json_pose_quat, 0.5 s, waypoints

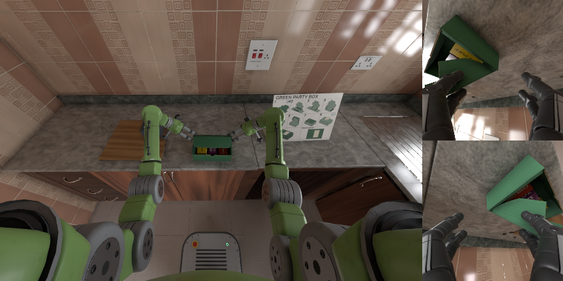R 643 -151 1022, 37 44 -82, -68 73 9, 100, tips 18 -58 147, 18 58 146, -18 58 147, -18 -57 147. L 651 136 1020, 33 -47 -82, 73 68 -10, 100, tips 18 58 147, 18 -58 147, -18 -57 147, -18 58 147. Base. Head 0 52. Camera 110 0 1632, 61 0 -79, 0 -100 0
{"right": {"position": [0.643, -0.151, 1.022], "rotation": [0.263, -0.335, 0.893, 0.148], "gripper": 0.100, "thumb": [0.018, -0.058, 0.147], "index": [0.018, 0.058, 0.146], "middle": [-0.018, 0.058, 0.147], "ring": [-0.018, -0.057, 0.147]}, "left": {"position": [0.651, 0.136, 1.020], "rotation": [0.257, 0.365, 0.880, -0.162], "gripper": 0.100, "thumb": [0.018, 0.058, 0.147], "index": [0.018, -0.058, 0.147], "middle": [-0.018, -0.057, 0.147], "ring": [-0.018, 0.058, 0.147]}, "base": [0.000, 0.000, 0.000], "head": [0.002, 0.907]}

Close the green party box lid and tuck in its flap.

{"right": {"position": [0.636, -0.150, 1.015], "rotation": [0.275, -0.334, 0.890, 0.143], "gripper": 0.108, "index": [0.018, 0.065, 0.145], "ring": [-0.018, -0.058, 0.146]}, "left": {"position": [0.644, 0.136, 1.012], "rotation": [0.268, 0.363, 0.878, -0.157], "gripper": 0.108, "thumb": [0.018, 0.057, 0.147], "index": [0.018, -0.065, 0.146], "middle": [-0.018, -0.058, 0.147]}}
